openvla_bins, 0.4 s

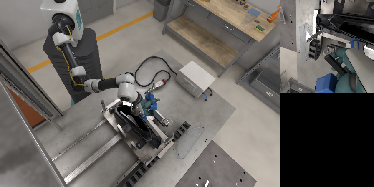R 94 75 828, 94 -1 35, -26 66 70, 65, tips -9 14 122, 25 102 122, 3 86 119, -13 68 121, -26 84 110. Base. Camera 1182, 11 -50 -86

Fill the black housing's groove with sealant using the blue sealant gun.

128 121 134 125 121 131 133 128 128 128 128 128 128 128 128 128 128 128 128 128 128 128 128 128 128
